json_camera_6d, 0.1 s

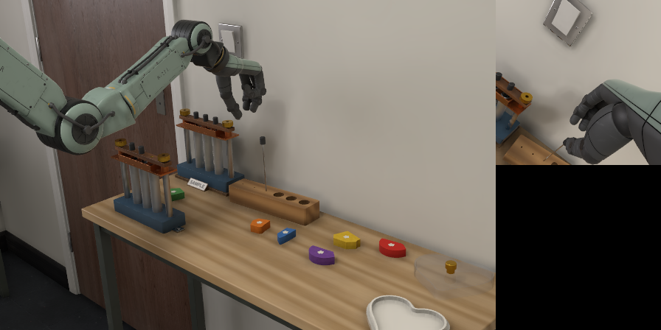R -10 -136 1685, 19 85 49, 65 -48 59, 23, tips 19 35 149, 31 77 150, 8 77 150, -14 48 80. Base. Camera 749, -5 -93 -36
{"arm": {"position": [-0.010, -0.136, 1.685], "rotation": [-0.739, -0.204, 0.642, 0.648, -0.478, 0.594], "gripper": 0.023, "thumb": [0.019, 0.035, 0.149], "index": [0.031, 0.077, 0.150], "middle": [0.008, 0.077, 0.150], "ring": [-0.014, 0.048, 0.080]}, "base": [0.000, 0.000, 0.000]}

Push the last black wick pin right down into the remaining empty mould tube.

{"arm": {"position": [0.019, -0.135, 1.695], "rotation": [-0.745, -0.206, 0.635, 0.654, -0.411, 0.635], "gripper": 0.022, "thumb": [0.020, 0.036, 0.149], "index": [0.031, 0.077, 0.150], "middle": [0.008, 0.077, 0.150], "ring": [-0.014, 0.049, 0.079]}, "base": [0.000, 0.000, 0.000]}
